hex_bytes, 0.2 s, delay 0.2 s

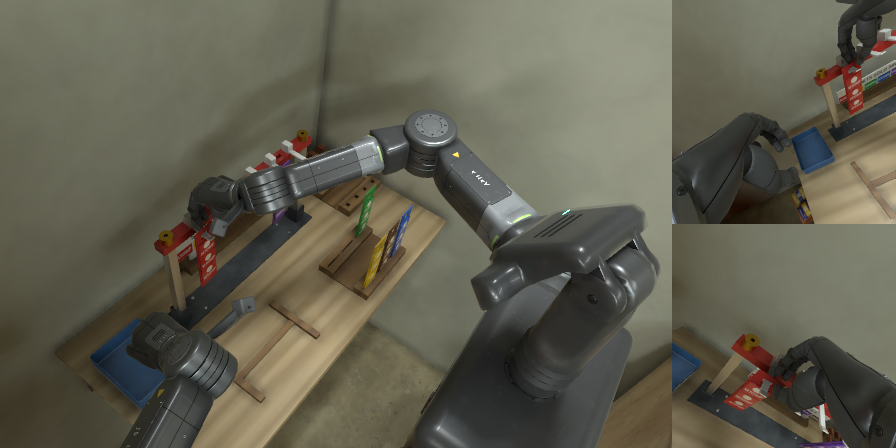R -166 809 698, -15 98 12, -82 -19 54, 12, tips 15 34 124, 24 60 125, 6 61 125, -10 41 62, -22 39 57. L -178 804 420, -1 98 22, 81 14 -57, 31, tips 15 -23 125, 24 -70 125, 6 -70 125, -10 -40 66, -22 -39 59. Base. Camera 1127, 8 74 66, 99 -11 0

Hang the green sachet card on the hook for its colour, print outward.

64576A78881980381DDEF8008008008008008008008008007F47FE8178008008007F77FF800800800800AD2800800800800800800800800800800800800800800800800800800
